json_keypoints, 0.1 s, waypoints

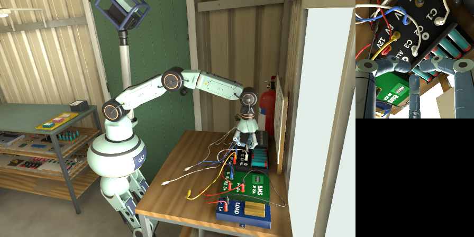R 660 21 113, -1 0 -100, 99 17 -1, 18, tips 0 -16 133, 15 8 132, -15 8 133. Base. Camera 714 -1019 711, -33 86 -39, 94 32 -9
{"arm": {"points": [660.7, 20.2, 233.4, 641.1, 17.6, 113.6, 678.1, 23.9, 113.3], "thumb": [0.0, -16.0, 132.9], "index": [15.0, 8.3, 132.4], "middle": [-15.1, 8.4, 132.6]}, "base": [0.0, 0.0, 0.000]}

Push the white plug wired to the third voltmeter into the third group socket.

{"arm": {"points": [660.8, 20.3, 228.4, 643.3, 18.0, 108.6, 676.1, 23.5, 108.3], "thumb": [0.0, -13.5, 132.9], "index": [13.5, 7.6, 132.3], "middle": [-13.6, 7.3, 132.5]}, "base": [0.2, 0.6, 0.000]}
